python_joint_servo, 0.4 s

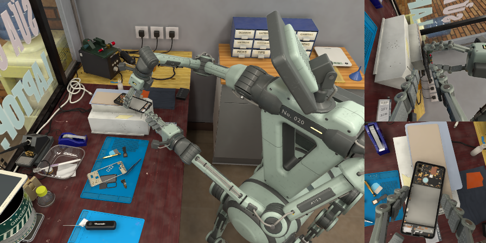R joints -41 61 67 123 -122 111 65, 317 -610 160, 14 -38 -91, -94 -35 0, 69. L joints 36 -19 -76 78 67 -16 57, 318 -491 138, -3 -100 0, 0 0 100, 27. Torso joints 254. Camera 790 231 910, -49 -55 -68, -75 66 0
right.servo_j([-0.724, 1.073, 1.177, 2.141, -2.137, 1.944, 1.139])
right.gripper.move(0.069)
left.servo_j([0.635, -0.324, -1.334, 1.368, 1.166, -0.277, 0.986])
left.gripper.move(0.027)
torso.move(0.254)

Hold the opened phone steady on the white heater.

right.servo_j([-0.726, 1.064, 1.169, 2.147, -2.146, 1.935, 1.147])
right.gripper.move(0.060)
